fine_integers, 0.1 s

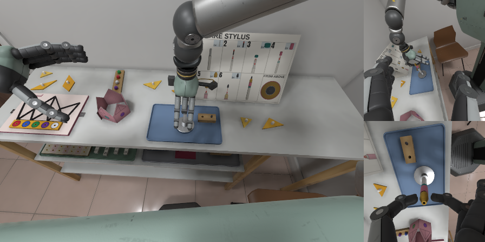R 505 -44 145, 0 0 -100, -98 18 0, 24, tips 0 -22 129, 23 102 130, 0 20 130, -23 98 133. L 405 224 362, -4 -93 -36, -90 19 -40, 126, tips 0 76 145, 23 -74 147, 0 -74 147, -23 -74 147. Camera 125 -3 605, 56 -4 -83, -7 -100 0
50518,-4411,14518,-20162,24073,58,2359,0,-2156,12890,2303,10180,12955,0,1973,13028,-2303,9790,13329,40532,22383,36190,11209,-18620,12490,12610,0,7575,14485,2303,-7410,14652,0,-7410,14652,-2303,-7410,14652

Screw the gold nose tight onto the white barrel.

50501,-4495,14545,-24948,19006,163,2372,0,-2142,12897,2303,10225,12909,0,1981,13039,-2303,10244,12894,40525,22369,36191,11218,-18628,12481,12610,0,7576,14485,2303,-7410,14652,0,-7410,14652,-2303,-7410,14652
